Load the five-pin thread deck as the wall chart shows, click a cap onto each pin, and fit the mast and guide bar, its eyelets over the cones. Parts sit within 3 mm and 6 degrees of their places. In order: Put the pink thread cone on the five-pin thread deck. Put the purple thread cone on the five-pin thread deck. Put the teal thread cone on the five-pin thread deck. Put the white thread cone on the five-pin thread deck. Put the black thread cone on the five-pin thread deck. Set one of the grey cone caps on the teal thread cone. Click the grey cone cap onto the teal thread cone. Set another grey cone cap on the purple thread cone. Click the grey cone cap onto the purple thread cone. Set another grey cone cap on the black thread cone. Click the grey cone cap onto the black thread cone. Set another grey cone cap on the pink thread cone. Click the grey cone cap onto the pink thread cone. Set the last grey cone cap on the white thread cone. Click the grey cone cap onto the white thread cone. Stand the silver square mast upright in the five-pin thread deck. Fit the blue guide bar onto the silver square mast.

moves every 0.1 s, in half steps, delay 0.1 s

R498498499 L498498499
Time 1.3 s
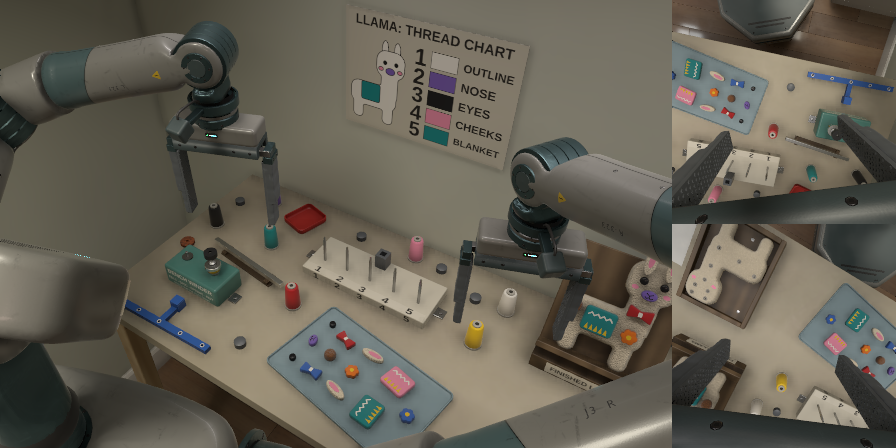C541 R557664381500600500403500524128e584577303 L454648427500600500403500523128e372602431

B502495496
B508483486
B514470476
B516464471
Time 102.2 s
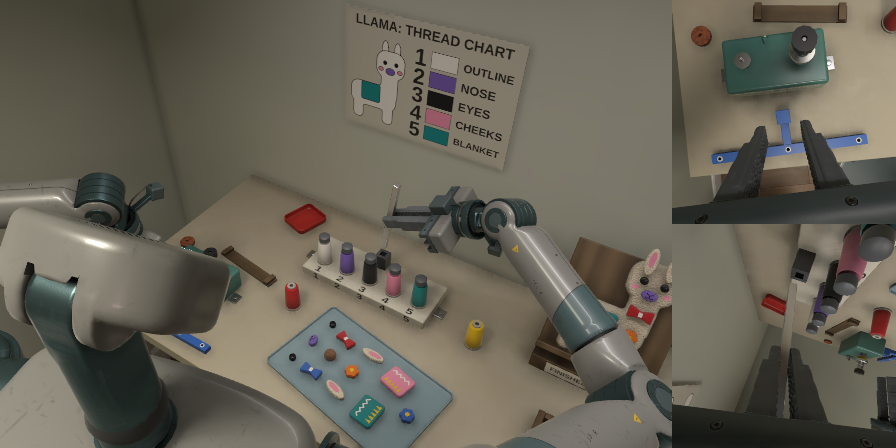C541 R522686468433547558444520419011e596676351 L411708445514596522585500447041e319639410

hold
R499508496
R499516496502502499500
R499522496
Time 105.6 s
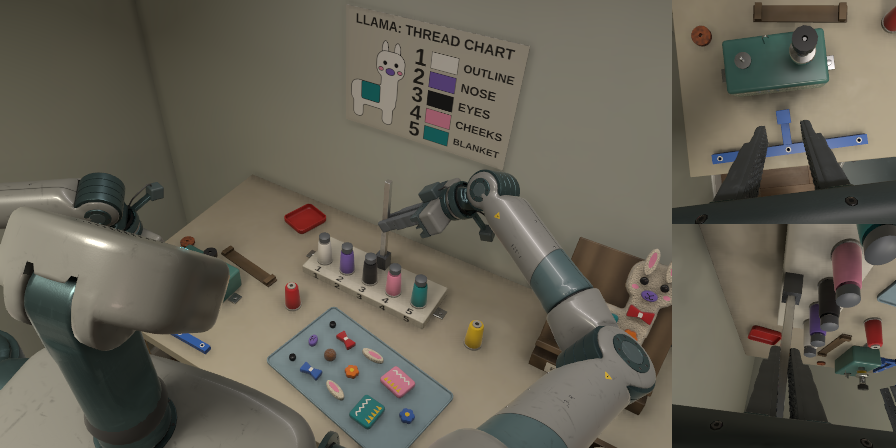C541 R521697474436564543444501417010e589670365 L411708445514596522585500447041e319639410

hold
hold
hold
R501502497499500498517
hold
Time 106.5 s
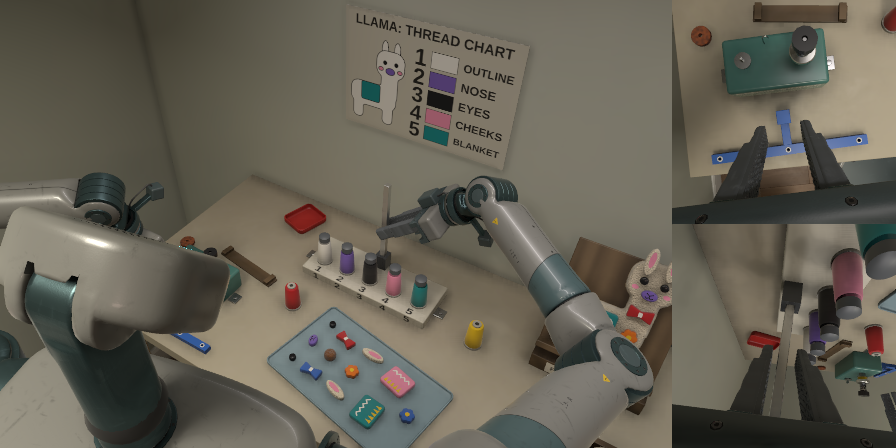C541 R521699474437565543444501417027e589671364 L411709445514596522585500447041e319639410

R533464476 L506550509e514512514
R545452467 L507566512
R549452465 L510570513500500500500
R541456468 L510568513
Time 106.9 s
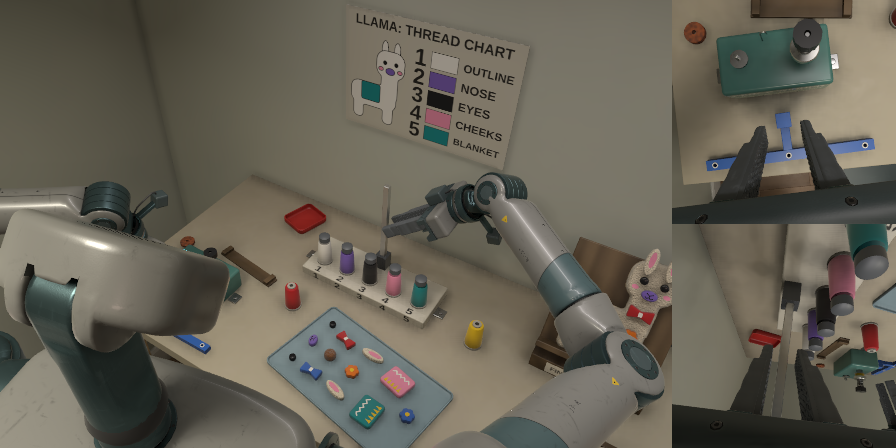C541 R526693470437565543444501417027e593668361 L412717447514597522585500447041e321641411

R530468477 L509562512
L509556512
L506542509
hold
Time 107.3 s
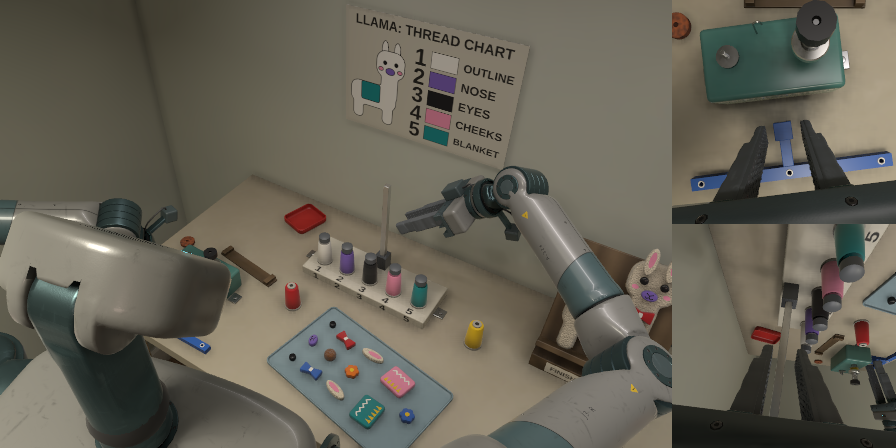C541 R531689467437565543444501417027e595667358 L413727449514597522585500447041e323646413

hold
hold
hold
hold
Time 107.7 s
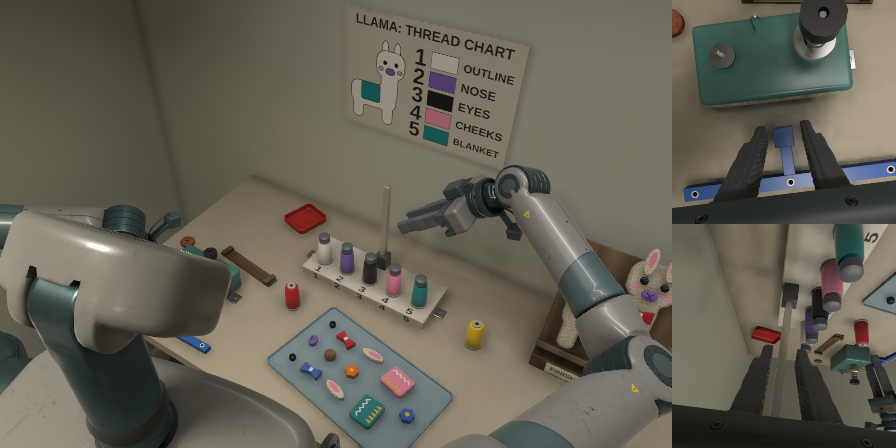C541 R531689467437565543444501417027e595667358 L413729450514597522585500447041e324646414

hold
hold
L499498498500500500460
hold
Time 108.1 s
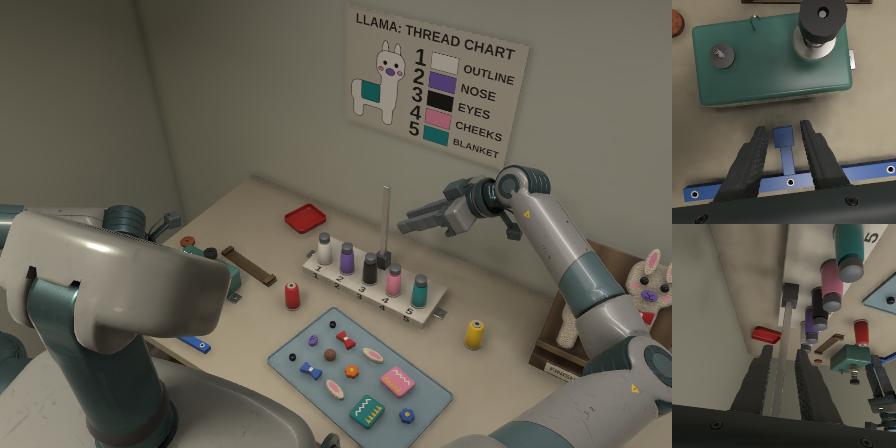C541 R531689467437565543444501417027e595667358 L413729450514597522585500447023e324646414

hold
hold
L501498497
R504498488503496497500 L501480497
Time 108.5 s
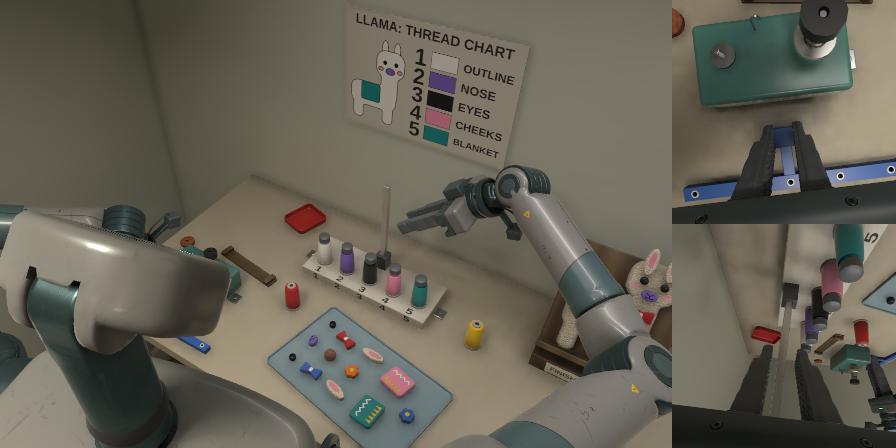C541 R531689467437565543444501417027e595667358 L413729450514597522585500447021e324646414

R509500473506492489503 L501454497
R515502455511484478500 L501418497
R519504441512478471500 L503388497e498454501
R522506431514474466500 L513372499
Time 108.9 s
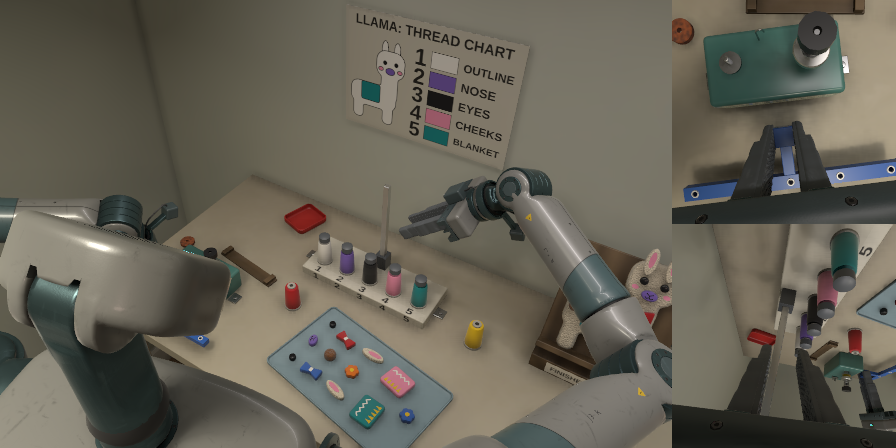C541 R532689462440568542450510414030e598665355 L413719450514597522585500447021e323642413

R524508426514472464500 L529366503
R524510426513472462500 L559380507
R526508425513470462503 L587398513
R524506426511468463500 L610420516501502502500e605460581
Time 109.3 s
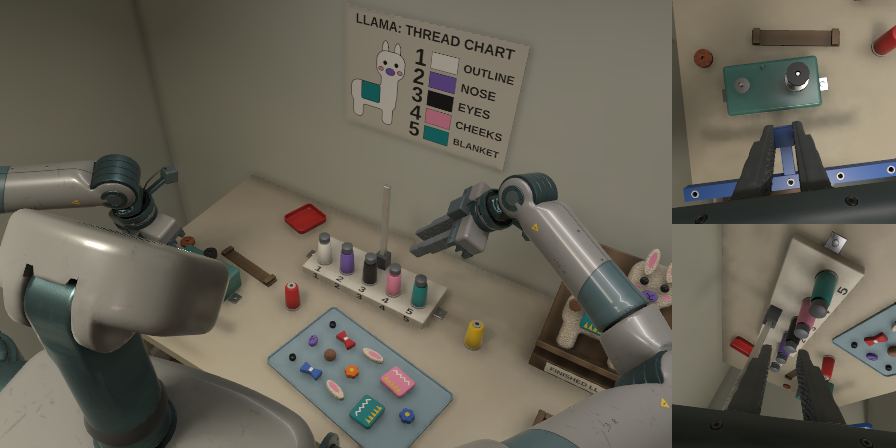C541 R536691450449576539468525409034e603662348 L421699451514597522585500447021e328635418

R526506425511468463500 L623436517e617464582
R526506425509466464500 L630446517500502500500e621464577
R525506423509466464500 L632450518
R525506423507466465500 L632454518
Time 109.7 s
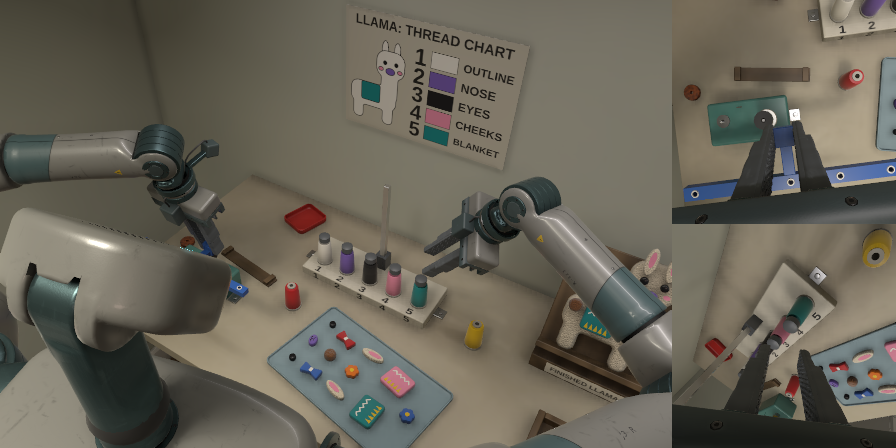C541 R540692439458584536491535407033e607658342 L441690455513597521584500446021e347629431

R523506424506466465503 L635454519
R523506424506464465500 L635454519502502499500
R523506424504464466500 L635452519
R523504424504464466500 L632454518e635468530
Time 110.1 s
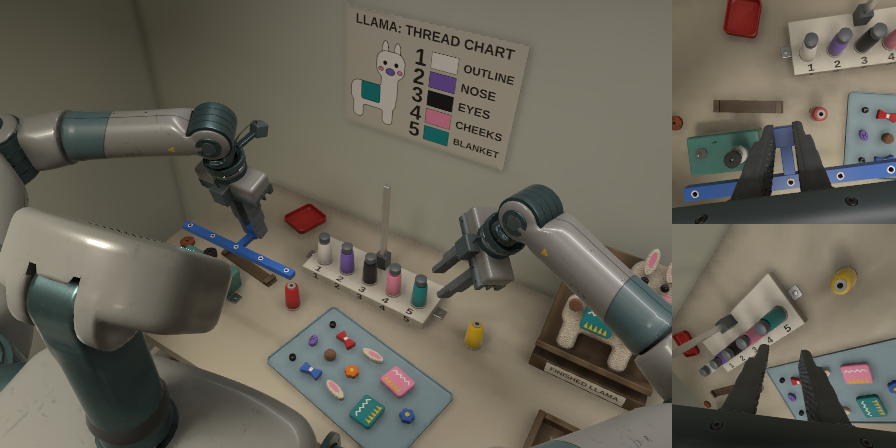C541 R544693427469589532516538409036e610655336 L463683458513597521584500446021e369624439

R524504426502464467500 L632452518
R523504424500462468500 L632452518
R523504424498462468503 L632454518
R523504424498462468500 L633454520502502499500
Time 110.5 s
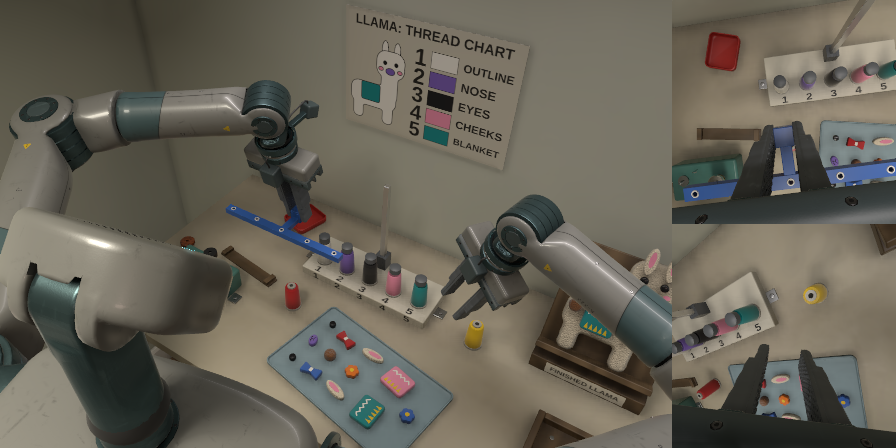C541 R549694415479594527541534415040e613652331 L484676461513597521584500445021e391619442

R524504426498462468500 L631454521
R524504426496460469500 L628452520
R523504424494460470503e509480475 L626454519
R523504424493460471500e509480475 L610460516
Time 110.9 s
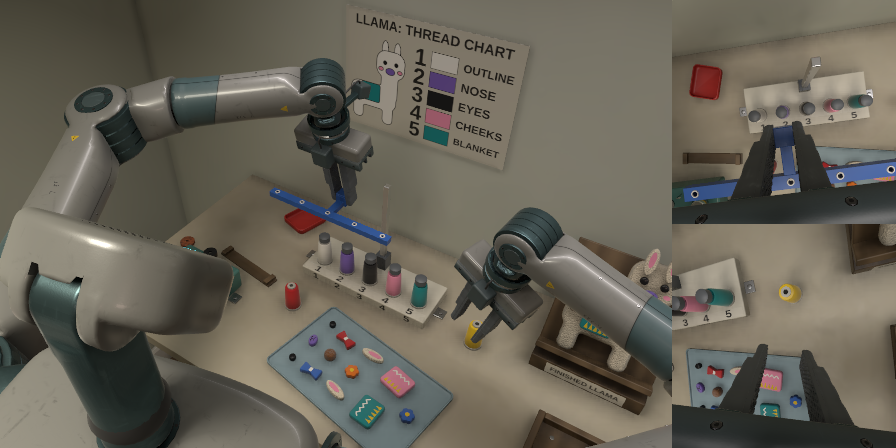C541 R553695403490597523563524426042e614649326 L506669465513597521583501445021e413615441

R522502425493460471500 L587468513
R522504426491462471500 L555478508501502497500
R521502429491462473500
R518500437492468475500
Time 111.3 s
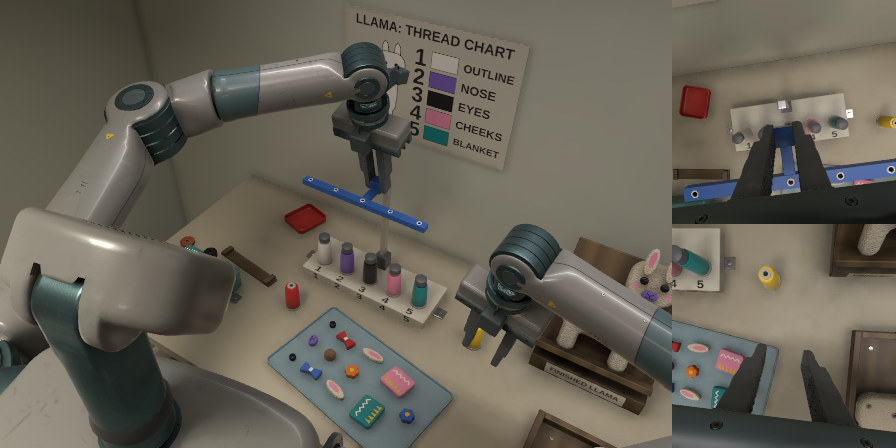C541 R557696391501598518580510441042e616646322 L517665467514597521583500444021e425613438

R514500449493474481500
R508500467495482487500
R503500481
hold
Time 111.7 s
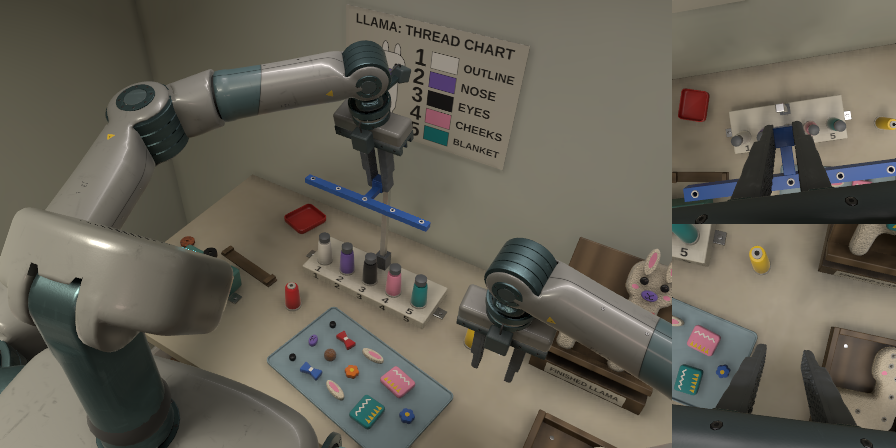C541 R559697385508598516587501452042e616645319 L518665467514597521583500444021e425613438

hold
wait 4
R496498500 L493498499
R494498500
hold
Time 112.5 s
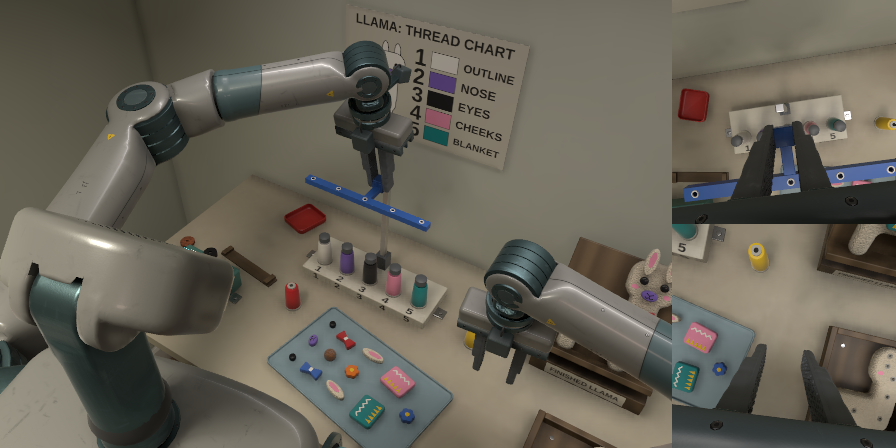C541 R559697385508598516588500452042e616645320 L517665467514597521583500444021e424613438

hold
hold
hold
L508500514
L517502532502498499500
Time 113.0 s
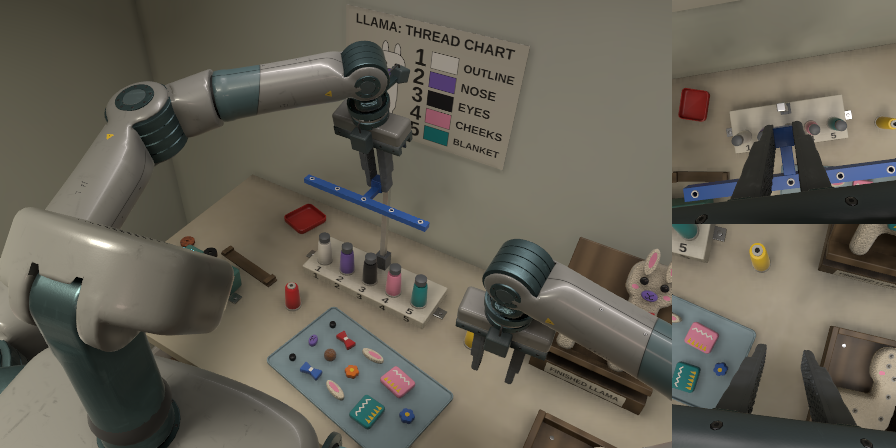C541 R559697385508598516588500452042e616645320 L517665467514597521583500444021e425613438

L523506540
L524510538
L516514524
L507516512
